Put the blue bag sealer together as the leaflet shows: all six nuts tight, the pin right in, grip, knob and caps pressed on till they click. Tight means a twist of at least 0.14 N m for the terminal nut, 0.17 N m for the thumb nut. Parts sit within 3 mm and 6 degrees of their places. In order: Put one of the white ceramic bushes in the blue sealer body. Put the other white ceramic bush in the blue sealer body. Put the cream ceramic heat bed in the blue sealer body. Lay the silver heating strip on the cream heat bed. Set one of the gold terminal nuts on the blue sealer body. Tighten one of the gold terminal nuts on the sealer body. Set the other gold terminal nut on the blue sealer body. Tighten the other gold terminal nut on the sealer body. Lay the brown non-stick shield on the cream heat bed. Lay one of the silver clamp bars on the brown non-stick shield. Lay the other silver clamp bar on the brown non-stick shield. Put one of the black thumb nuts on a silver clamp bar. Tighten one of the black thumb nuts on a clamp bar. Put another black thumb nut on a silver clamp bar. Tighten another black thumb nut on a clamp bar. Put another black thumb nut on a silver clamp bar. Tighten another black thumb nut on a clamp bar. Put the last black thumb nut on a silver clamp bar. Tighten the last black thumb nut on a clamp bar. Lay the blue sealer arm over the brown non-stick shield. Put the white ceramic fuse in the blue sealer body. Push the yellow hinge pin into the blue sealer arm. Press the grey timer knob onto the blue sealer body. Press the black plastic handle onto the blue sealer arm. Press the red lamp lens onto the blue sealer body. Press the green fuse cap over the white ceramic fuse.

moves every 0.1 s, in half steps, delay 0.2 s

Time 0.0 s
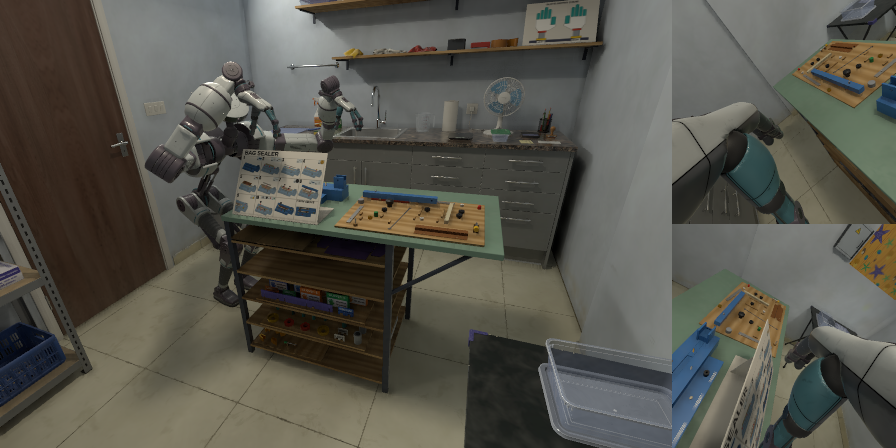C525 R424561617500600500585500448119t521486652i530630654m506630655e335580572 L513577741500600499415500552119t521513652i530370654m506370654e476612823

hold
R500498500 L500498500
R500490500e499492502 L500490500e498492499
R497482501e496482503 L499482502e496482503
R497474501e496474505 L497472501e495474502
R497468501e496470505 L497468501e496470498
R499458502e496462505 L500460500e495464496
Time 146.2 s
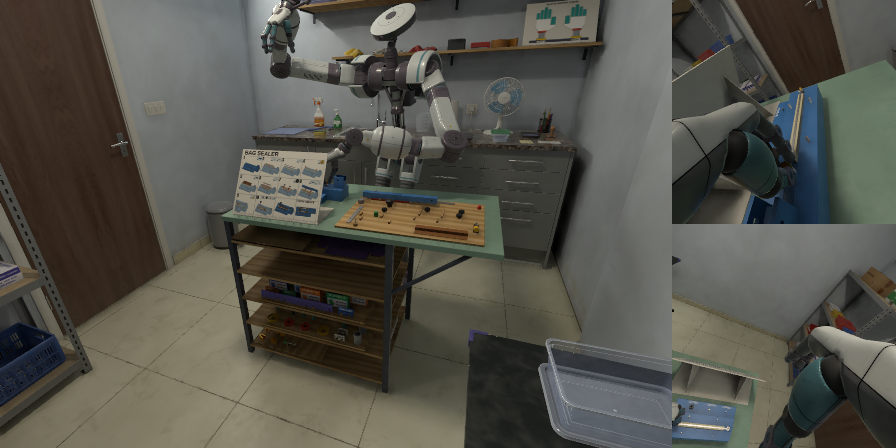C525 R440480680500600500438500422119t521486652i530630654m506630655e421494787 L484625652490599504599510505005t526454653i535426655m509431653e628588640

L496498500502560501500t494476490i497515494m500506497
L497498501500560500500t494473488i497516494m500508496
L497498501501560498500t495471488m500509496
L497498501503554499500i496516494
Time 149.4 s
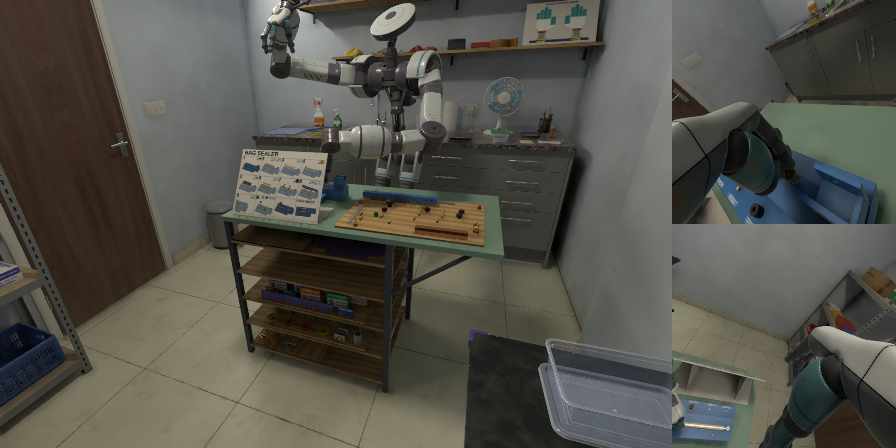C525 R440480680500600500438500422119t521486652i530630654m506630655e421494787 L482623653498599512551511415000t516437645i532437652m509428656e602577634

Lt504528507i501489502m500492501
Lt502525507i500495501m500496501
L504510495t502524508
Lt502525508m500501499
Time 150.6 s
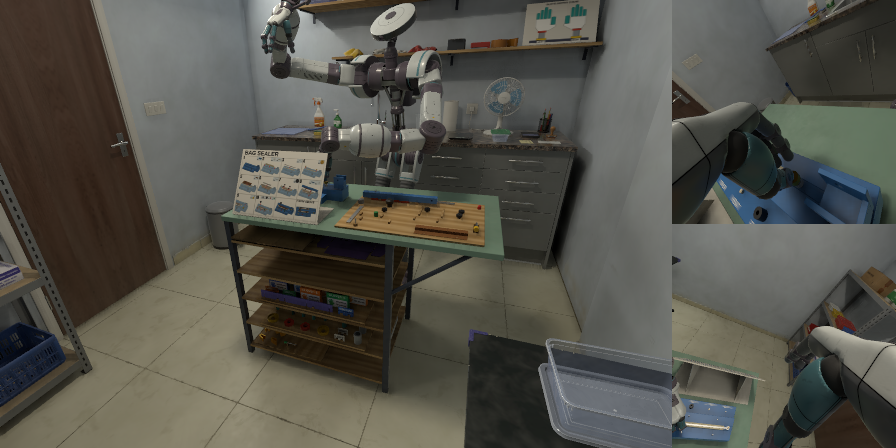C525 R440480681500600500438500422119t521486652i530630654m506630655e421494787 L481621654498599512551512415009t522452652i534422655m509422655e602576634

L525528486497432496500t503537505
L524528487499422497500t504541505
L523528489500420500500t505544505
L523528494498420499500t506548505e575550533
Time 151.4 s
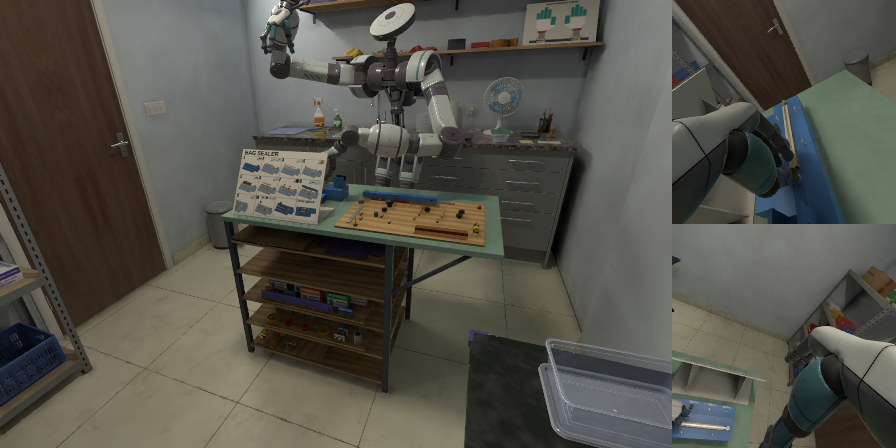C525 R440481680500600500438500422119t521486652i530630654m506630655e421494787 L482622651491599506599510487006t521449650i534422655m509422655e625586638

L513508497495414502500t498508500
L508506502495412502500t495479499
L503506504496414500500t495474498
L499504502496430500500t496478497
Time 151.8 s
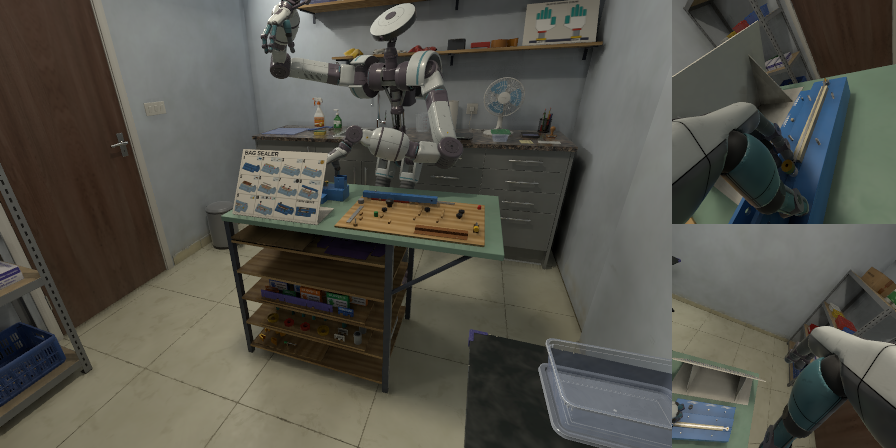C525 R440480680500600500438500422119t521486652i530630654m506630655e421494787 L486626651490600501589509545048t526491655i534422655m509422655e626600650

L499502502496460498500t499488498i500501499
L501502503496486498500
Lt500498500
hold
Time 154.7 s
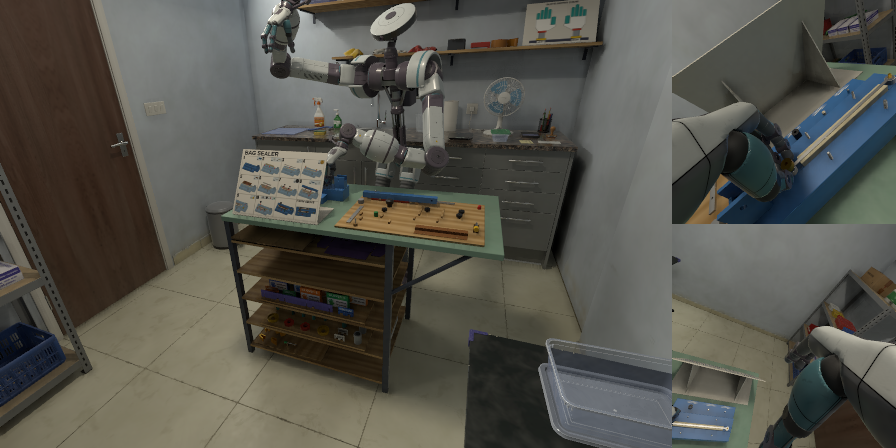C525 R440480680500600500438500422119t521486652i530630654m506630655e421494787 L486627652491599494558510581002t520455652i534423654m508442651e616610662

L496496498502562501500t505475490m500505497
L496494498503572504500t505473490i497516495m499507497e552442439
L497494501505572504500i497517494
L496494505505568503500i498519494
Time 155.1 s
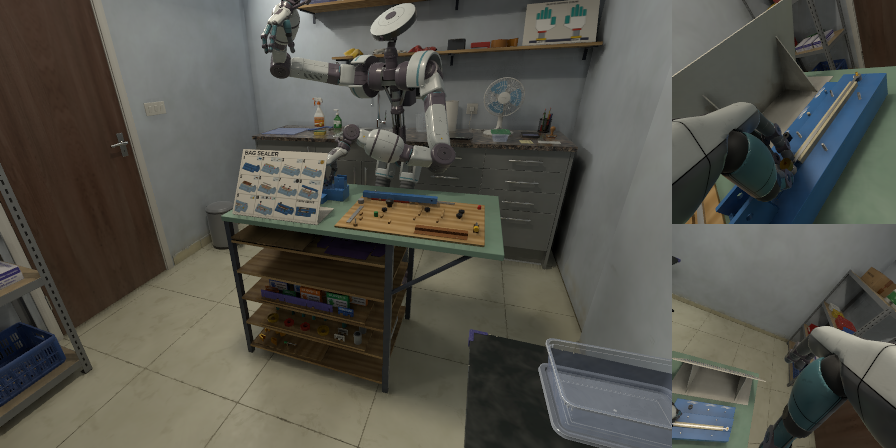C525 R440480680500600500438500422119t521486652i530630654m506630655e421494787 L486627652491600496580510559001t521455652i534423654m508443650e623605655

L494494508505562503500i499521493m500507497
L494494513504542502500t504477491
L497496514504518502500t505476490i498517494m501507496
L500496513t505475489
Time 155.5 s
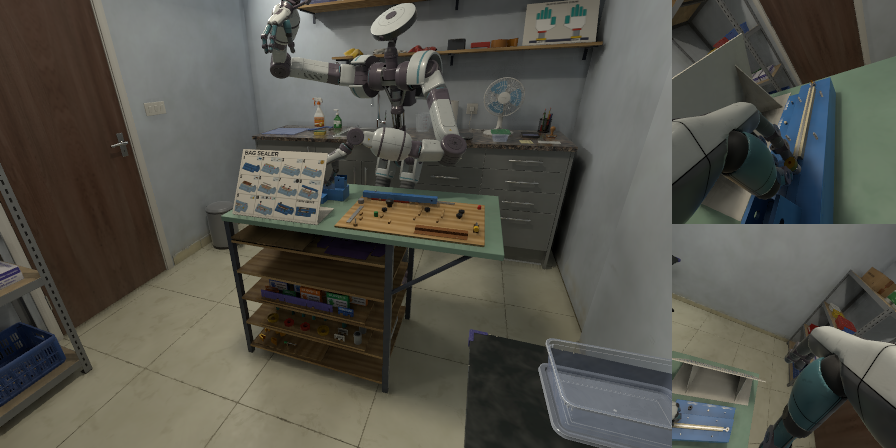C525 R440480679500600500438500422119t521486652i530630654m506630655e421494787 L485626650490599502598510516000t521451652i533424655m506444650e629592644

hold
hold
hold
L499496511501522498500
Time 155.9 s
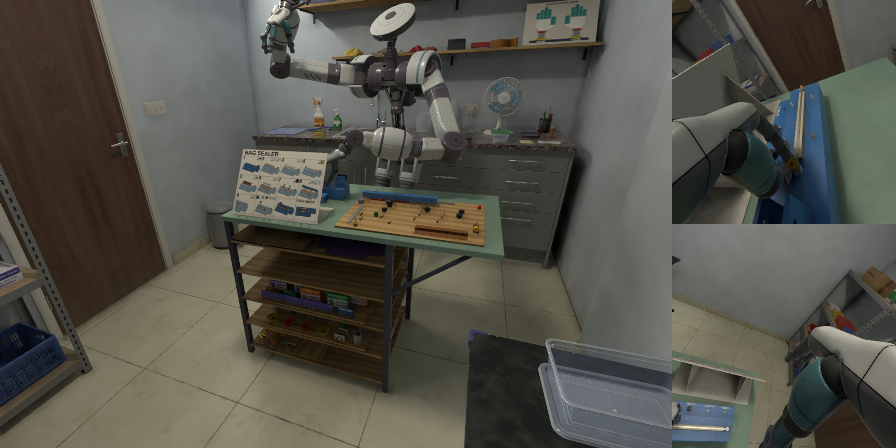C525 R440480680500600500438500422119t521486652i530630654m506630655e421494787 L485626651489599504599510508000t520448651i533426654m505444650e629590642

L497494510501544498500
L496494507502556501500
L499494506504560502500t503485493
L501496503503564499500t502495498m501502499
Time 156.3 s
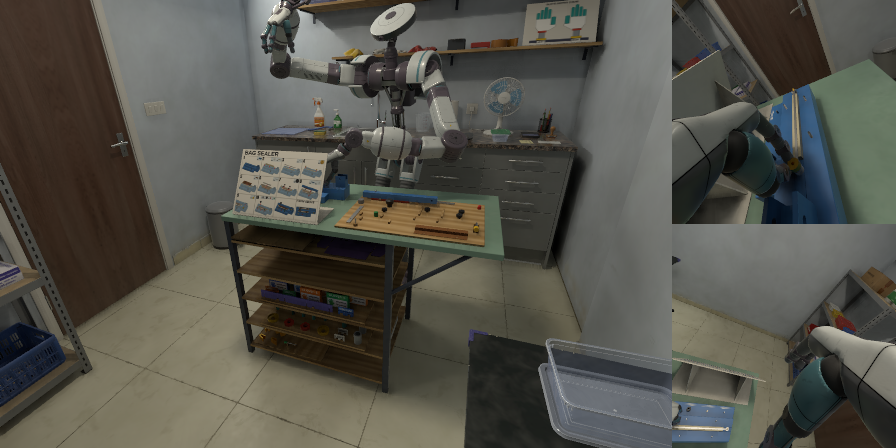C525 R440480680500600500438500422119t521486652i530630654m506630655e421494787 L484626651491599505599510493000t521441648i532428654m505445650e628587640

L502496505503566499500t502495498
L504498502503564499500
L506500501501550498500i498515495m500503499
L506500501502526496500t497521509i501500500m502488506
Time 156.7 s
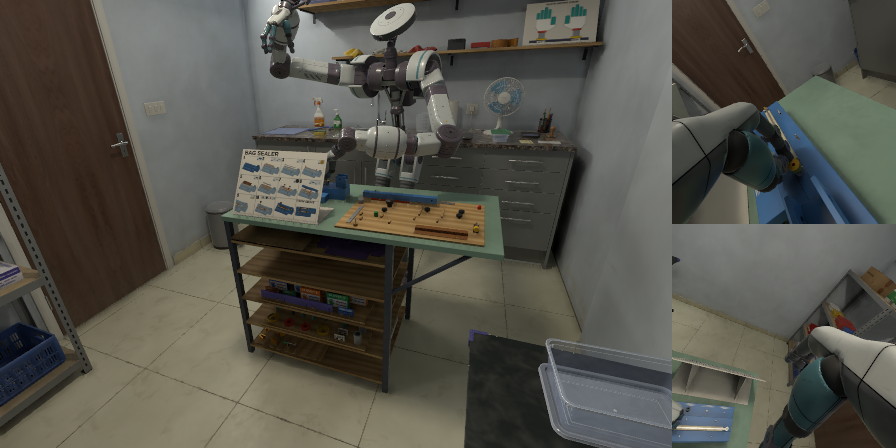C525 R440480680500600500438500422119t521486652i530630654m506630655e421494788 L483625652493599509586511451000t524432644i533426654m507449648e620581635

L509500500502510496500t496518509m501488506
Lt495516508
L512504499t496516506i500502499m501495503
Lt498506502i498509497m500501500
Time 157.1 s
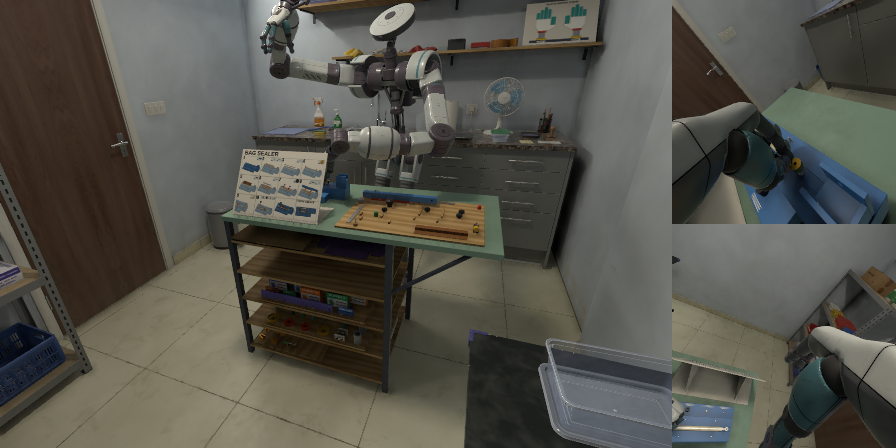C525 R439480680500600500438500422119t521486652i530630654m506630655e421494787 L482624652495599511573511433000t525434647i534424655m508445651e613580635

L501500498500500500500t499496497i498514495m499506497
Lt500490494i497517494m499508495
Lm499506497
hold
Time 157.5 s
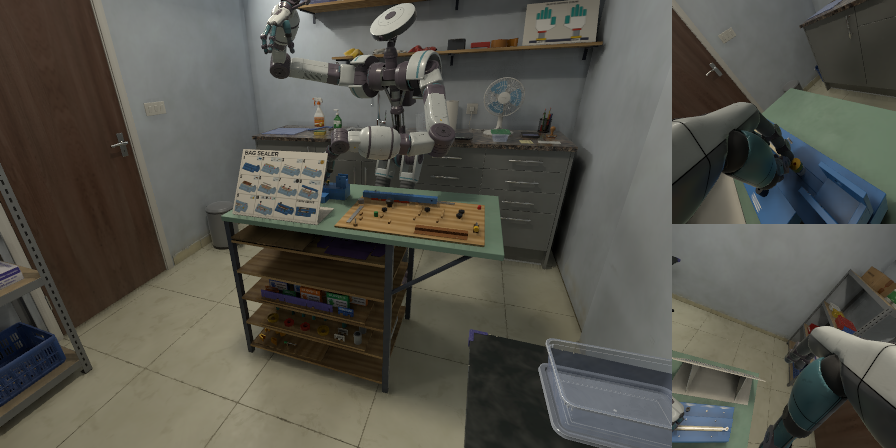C525 R440480680500600500438500422119t521486652i530630654m506630655e421494787 L482624652495599511573511433000t525434647i534425654m507447650e613580635

hold
L500500500500500500500
hold
hold
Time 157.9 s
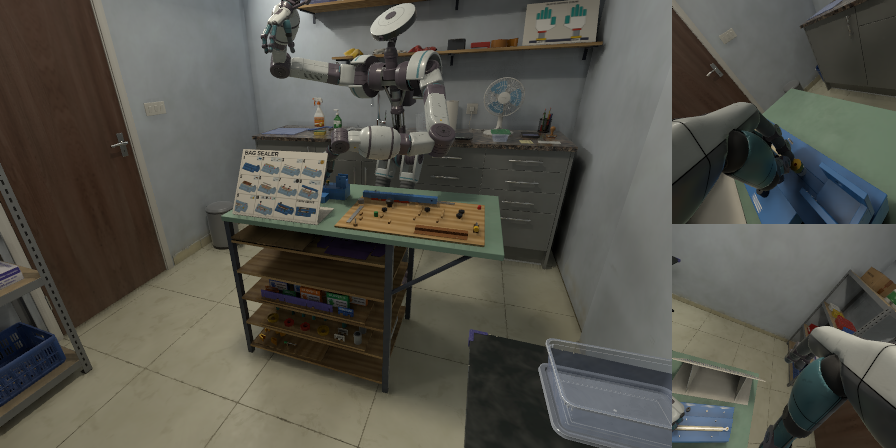C525 R440480680500600500438500422119t521486652i530630654m506630655e421494787 L482624652495599511573512433000t526434646i534425654m508449649e613580635

hold
Lt499490495i497515495m499503498
Lt498498499i498511496m500498500
Lt497515504i499502499m501484503
Lt496527506i500496500m501479504
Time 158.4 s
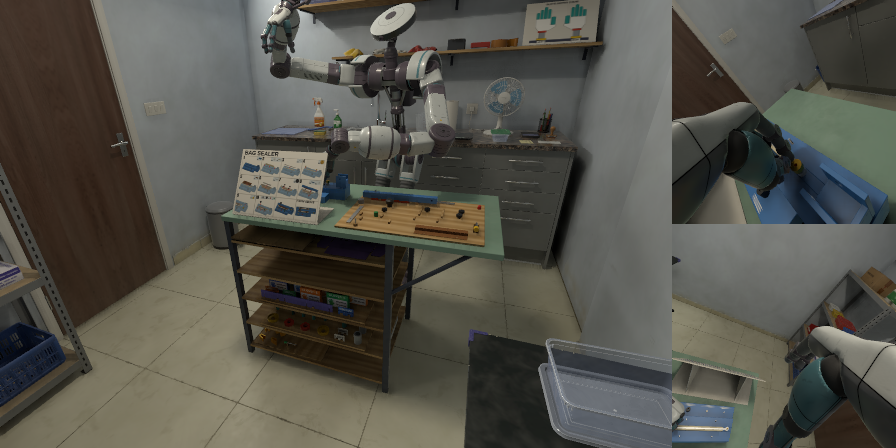C525 R440480680500600500438500422119t521486652i530630654m506630655e421494787 L482624652494599511573512433000t525434646i534426655m508449649e612580635

Lt496528507i500496501
Lm500484504
Lm499490502
L500500500t500502500m500494501
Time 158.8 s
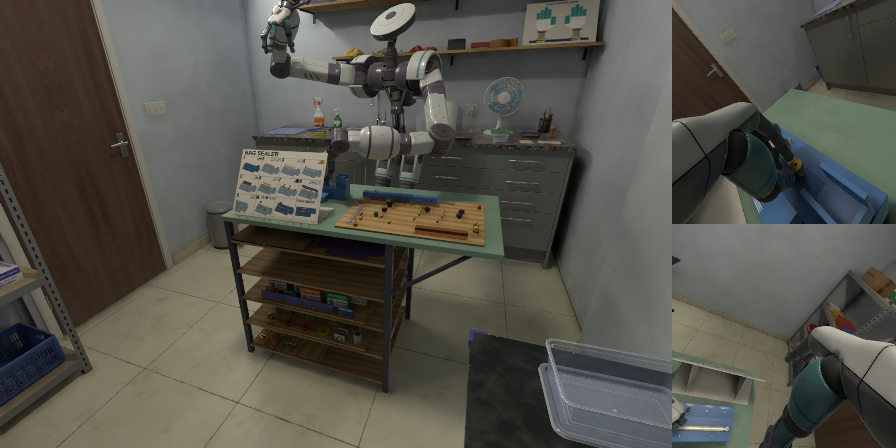C525 R440480680500600500438500422119t521486652i530630654m506630655e421494787 L482624652495599511573512433013t522459652i534422655m509429653e612580635

hold
Li500500499
Lt500499500i499501499m500501500
hold
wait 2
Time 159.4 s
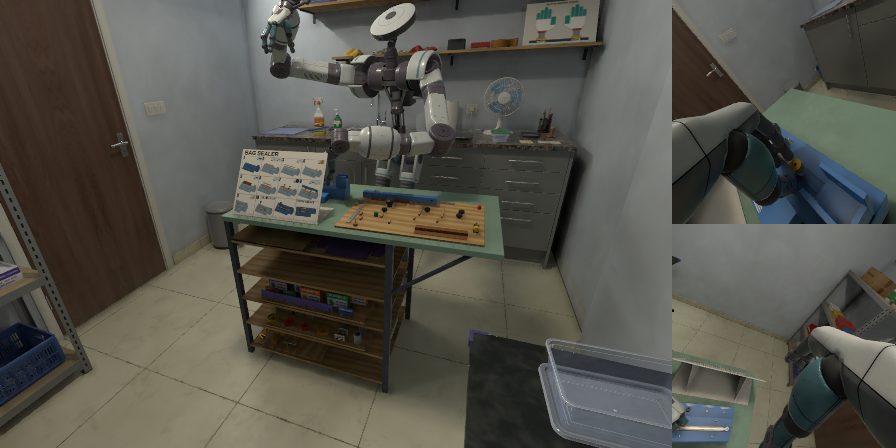C525 R440480680500600500438500422119t521486652i530630654m506630655e421494787 L482624652495599511573512433020t521462653i533422655m509422654e613580635

hold
L500498500
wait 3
L502500501500482500500
L504500502500460500500
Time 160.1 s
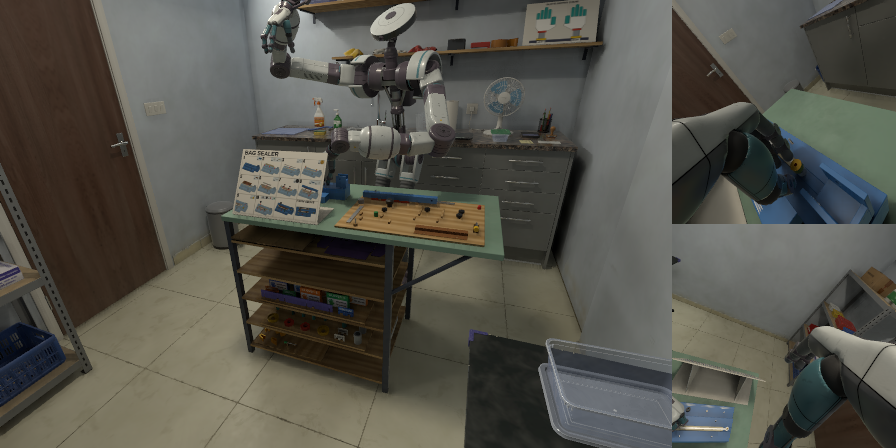C525 R440480680500600500438500422119t521486652i530630654m506630655e421494787 L482624652495599511573512433019t521462653i533422654m509422654e613580635

L505500503498442499500
L505498507498432499500
L503498508500426500500
L500500509499424502500
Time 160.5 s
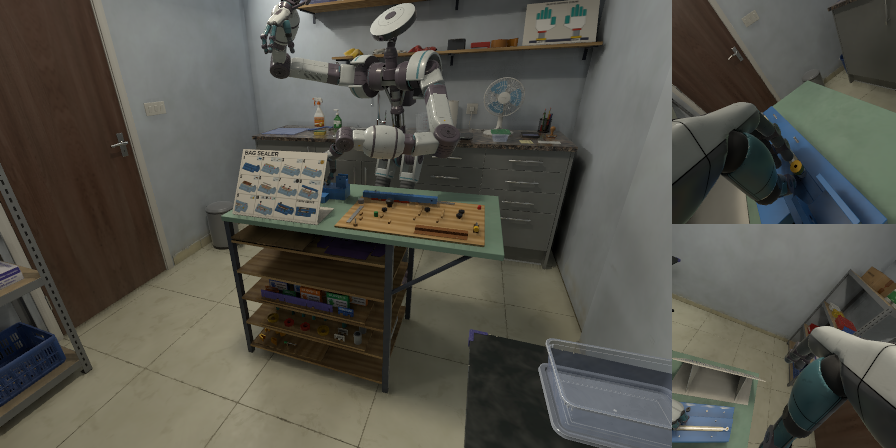C525 R440480680500600500438500422119t521486652i530630654m506630655e421494787 L483624652493599509588510453019t521462653i533422654m509422654e619581635

L498498508499422502500
L499498511499420502500
L498498513497416501500t503498500
L498498513497412501500t506497500
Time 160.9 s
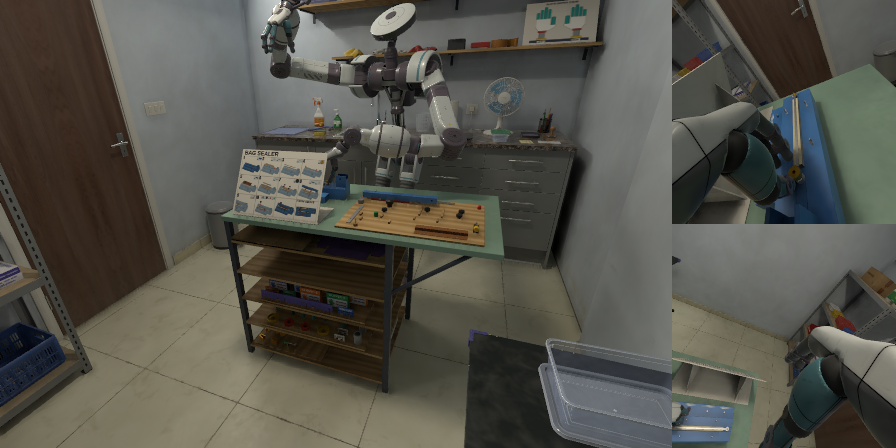C525 R440480680500600500438500422119t521486652i530630654m506630655e421494787 L483624653490599505599509506020t519463653i533422654m509422654e627587640

L496498513497412501500
L493500514496418500500t510496500
L492502512496446500500t511494500
L492504507496478498500t511493499
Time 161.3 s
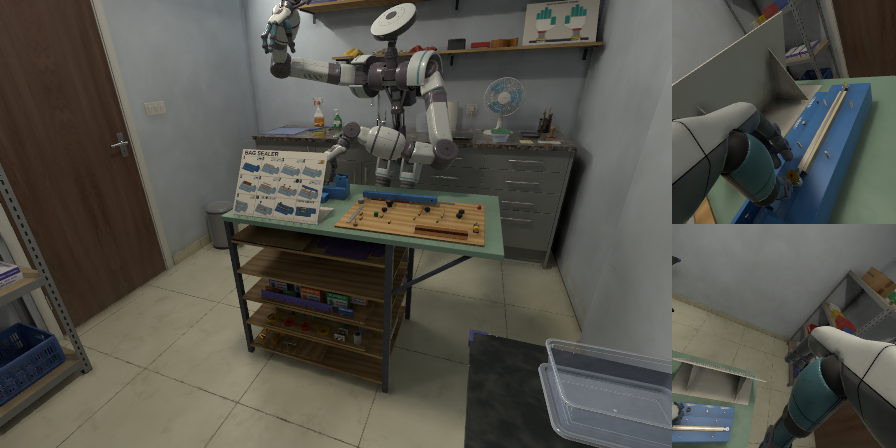C525 R441480680500600500438500422119t521486652i530630654m506630655e421494787 L484623653489599499577509563022t515465653i533422654m509422654e621602653

L496504498496494498500t506493499
hold
Lt498497499
Lt495499499i500504500m500503500
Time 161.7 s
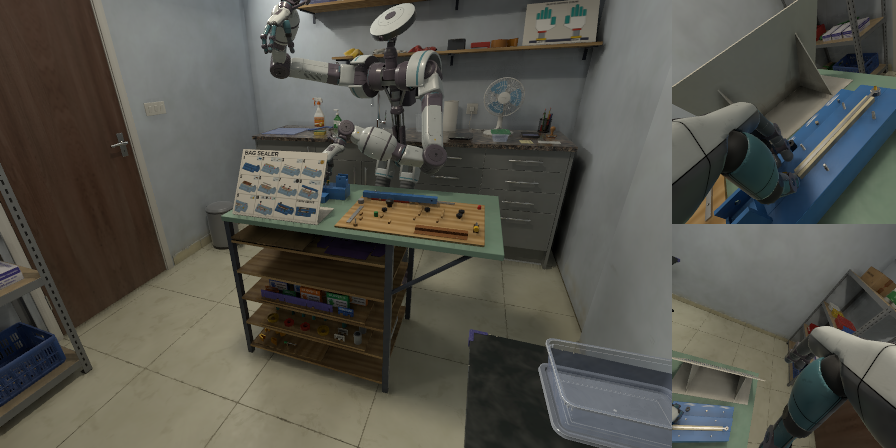C525 R440480681500600500438500422119t521486652i530630654m506630655e421494788 L483623655490599495560510579019t527462653i533422654m509422654e613608659

Lt494500500m500504501
Lt494500500i500505500
Lt495500500i500505500m500505500
Li500505500m500506500
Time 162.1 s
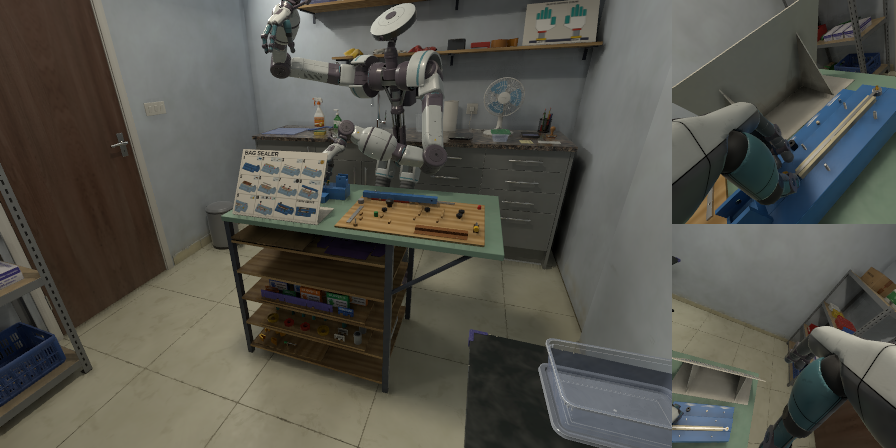C525 R440480681500600500438500422119t521486652i530630654m506630655e421494787 L483623655490599495560510580017t526463653i533425655m509425654e613608659

Li500505500m500505500
Li500505500m500505500
Lt496497499i500501499m500501499
Lt497492498i500501499m500502498
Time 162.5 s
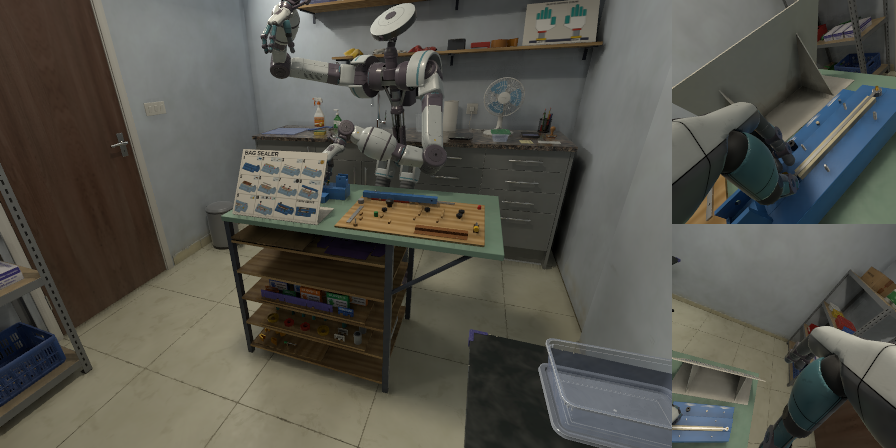C525 R440480680500600500438500422119t521486652i530630654m506630655e421494787 L483623655490599495560510580012t525464654i533431655m509431655e613608659

hold
hold
hold
L502502496500512500500
L503504495500528500500e531480473
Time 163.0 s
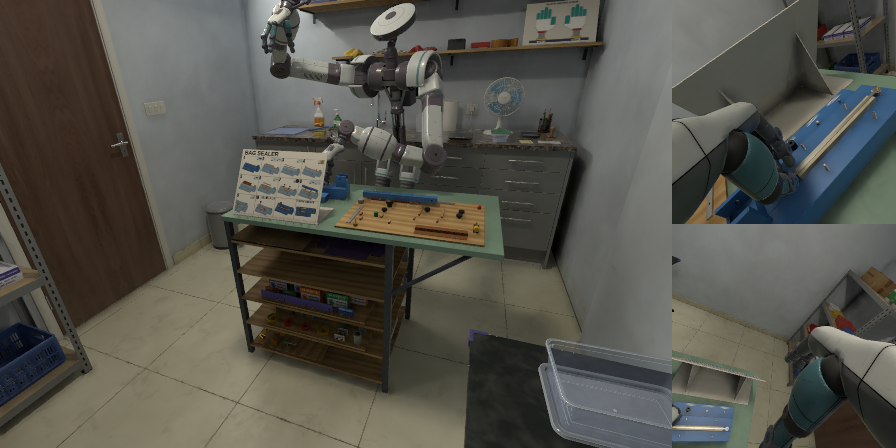C525 R440480681500600500438500422119t521486652i530630654m506630655e421494787 L483623655490599495560510580008t525462653i533433654m509434653e613608659

L505504494500548500500
L508504493500564500500
L506506492502570501500i500501500
L507506490502570501500m500501500
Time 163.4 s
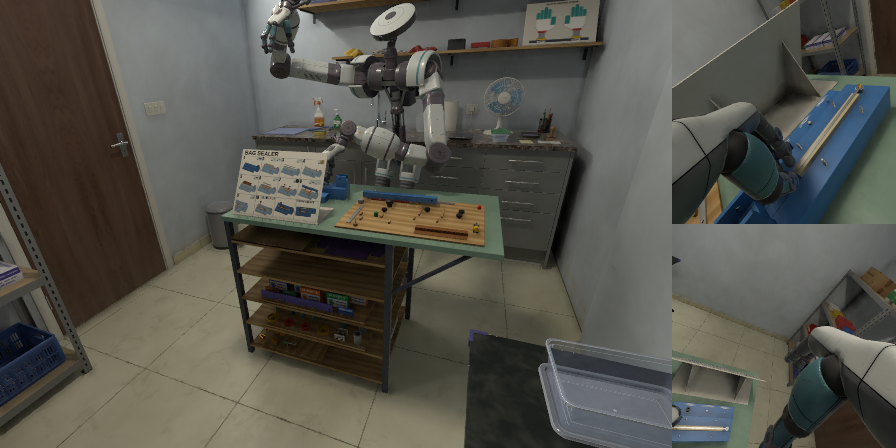C525 R440480681500600500438500422119t521486652i530630654m506630655e421494787 L483623656490599496574510567006t526460653i533433654m509434653e618604655

L507506490502566501500e538436445
L505508489504560502500
L503508490504540502500t494497499
Lt494497499i500501499m500502499
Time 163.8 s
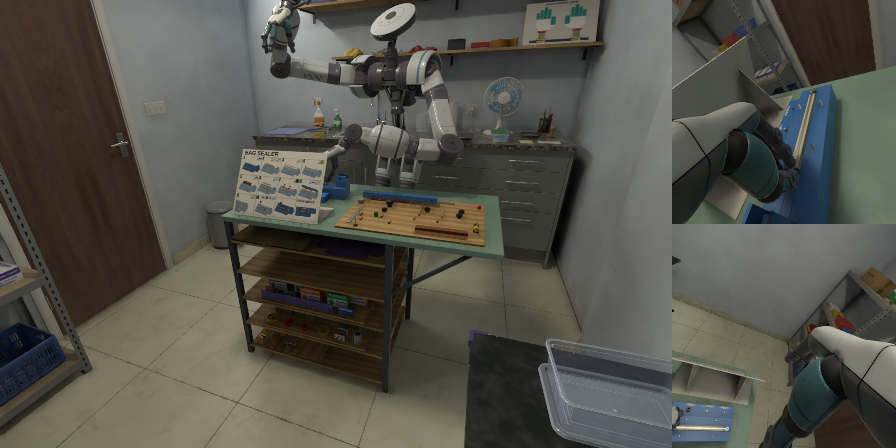C525 R440480681500600500438500422119t521486652i530630654m506630655e421494787 L484623656490599501597510523003t528457652i533434654m509433654e627592643

L498510495502504501500t495496499i499502499m500502499
Lt495495499i499502499m500503499
Lt495494499i499502500
L500510496500502500500m500504499
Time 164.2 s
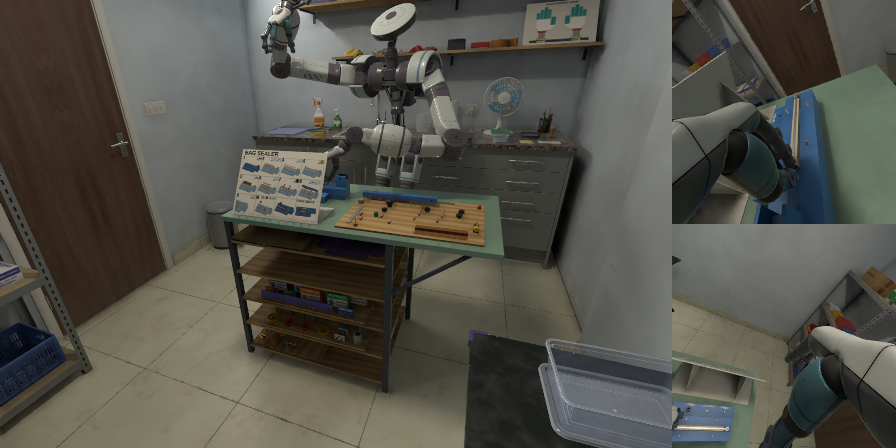C525 R440480680500600500438500422119t521486652i530630654m506630655e421494787 L485623655489599504599510506001t527456651i533435653m509434653e629587640

R497502496 L500512496500518500500t496494498i500502499m500504498
L500514496500536500500t496494498i500503499
L502514496500550500500t496493498m499505497
L502514496500558500500t495493498
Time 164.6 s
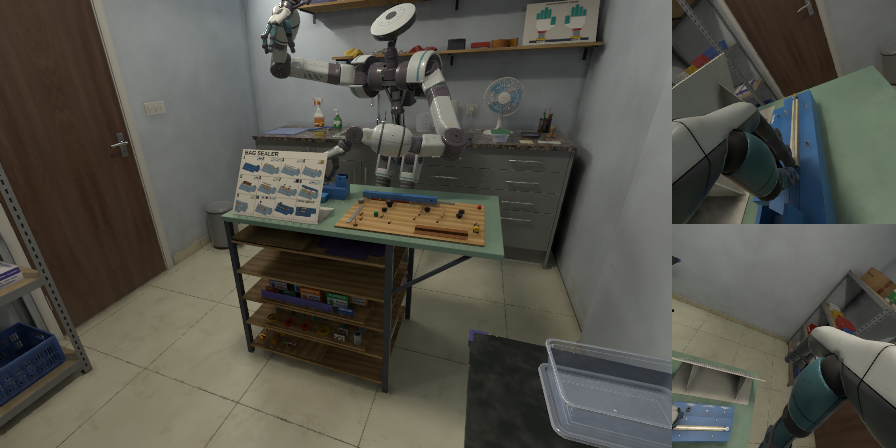C525 R440480681500600500438500422119t521486652i530630654m506630655e421494787 L485623655490599505599510500000t527453651i533436653m509434654e629586638

L502514496500562500500t495493498i499504498m499506497
L502516496501564498500t495492497
L502516496501562498500i498506497
L501516498501560498500
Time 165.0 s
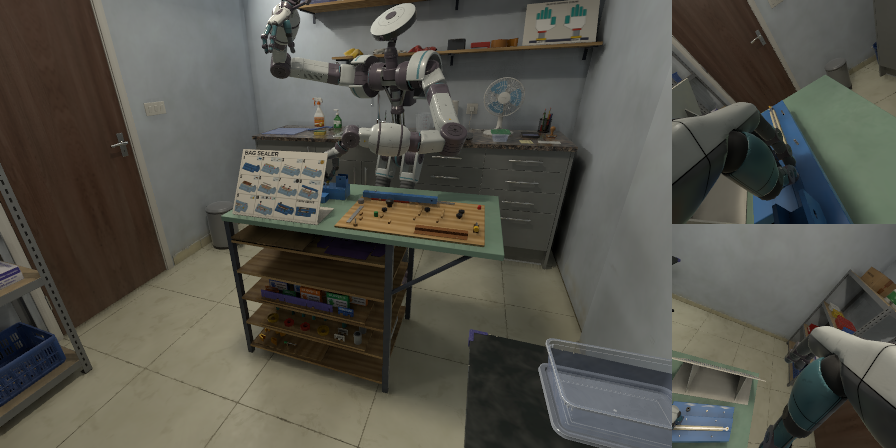C525 R440480680500600500438500422119t521486652i530630654m506630655e421494787 L485623655492599508592510462000t528451651i533435654m508436653e624579634

L501516498501542498500t495492497i498508497m500505497
Lt495491497m500505497
hold
Lt495489496i498510496m500505497
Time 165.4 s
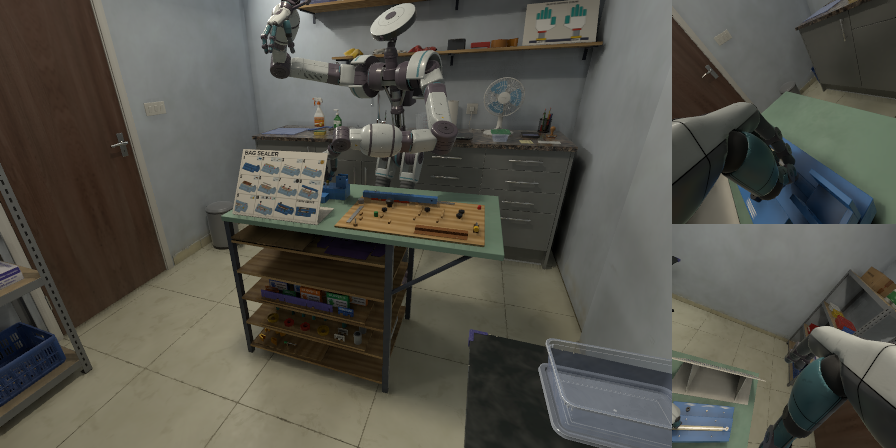C525 R440480680500600500438500422119t521486652i530630654m506630655e421494787 L485623655496599511570511429000t529449650i533433654m508438652e614577633

L503516499498502499500
L503516499498516499500t496488495i498511496m500506497
L503516499500534500500
L502516501500546500500t496486494i498512495m500506496
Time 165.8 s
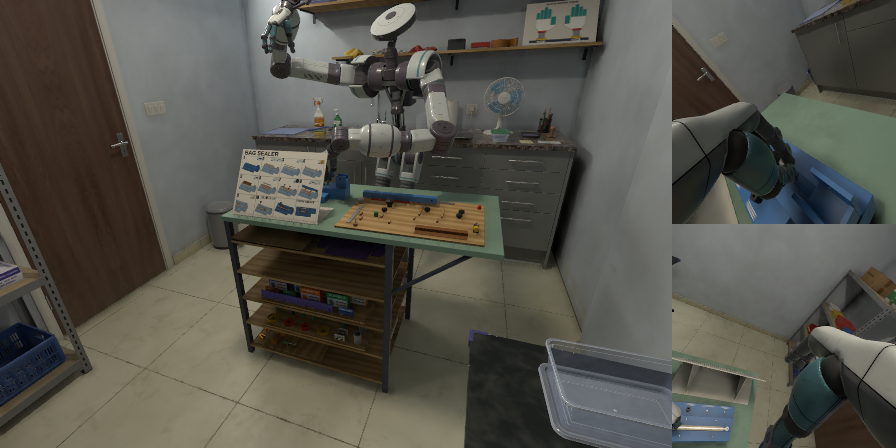C525 R440480681500600500438500422119t521486652i530630654m506630655e421494787 L485623655497599511569510428000t529449650i533433654m508438652e613577633

L502518501498550499500
L503518499499536497500t497485494i498513495m499505497
L500516500499516497500t498485494
Lt498485493
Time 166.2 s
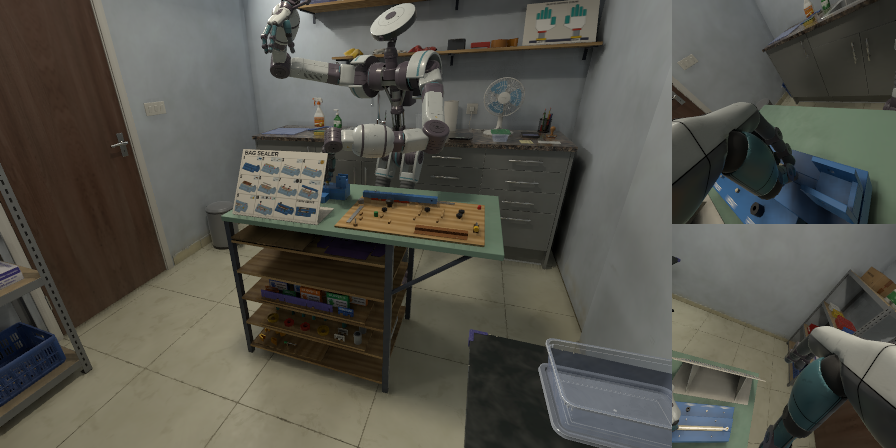C525 R440480680500600500438500422119t521486652i530630654m506630655e421494787 L486623655500599512545511412000t527448650i533433654m508443649e604575633

L497514501500502500500t499484493i497513495m500502499
Lt495511504i500499501m502490506
Li499502501m502491506
L498502499t496500500i498504498m501496502
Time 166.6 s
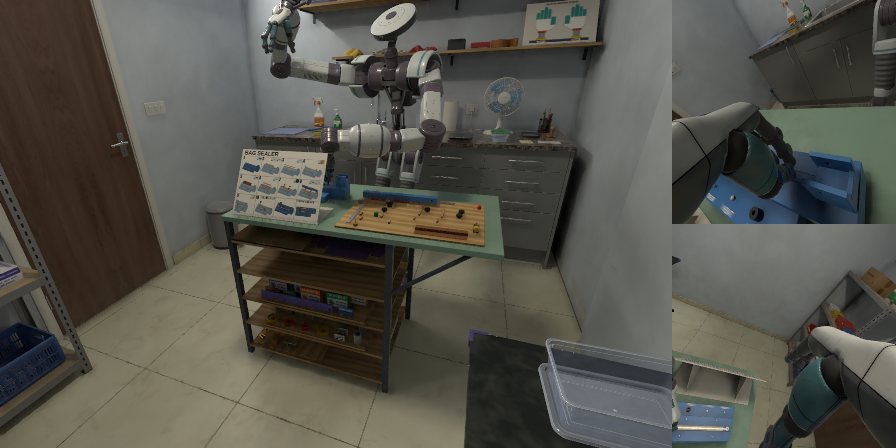C525 R441480680500600500438500422119t521486652i530630654m506630655e421494787 L486623654501599512539510409000t526446649i534434654m507445649e601575633

Lt498486495i497511495m500503499
Lt501474489i496514493m499508496
Lt501477490i497514494
Lt501479491m499507496
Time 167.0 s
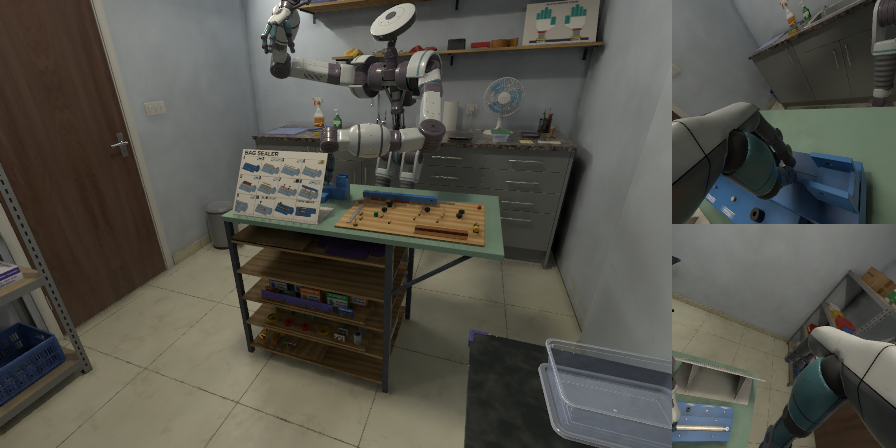C525 R440480680500600500438500422119t521486652i530630654m506630655e421494787 L486623655501599512539510408000t524449650i533435654m508442651e601575633

hold
L498500499
Lm498506497
L500502500t500480490i496513495m497507497
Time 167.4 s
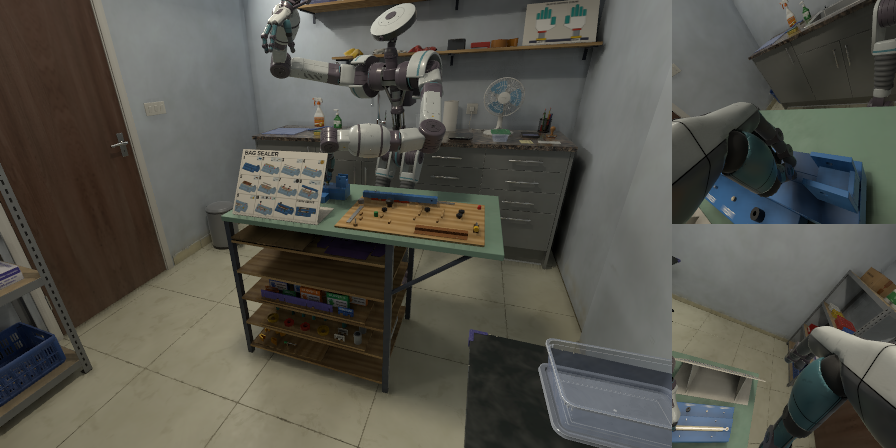C525 R440480680500600500438500422119t521486652i530630654m506630655e421494787 L486623654501599512539510408000t525446650i535435654m509443651e601575633

hold
Lt500481490
Lt500482491i496512495m501502499
Lt500483491
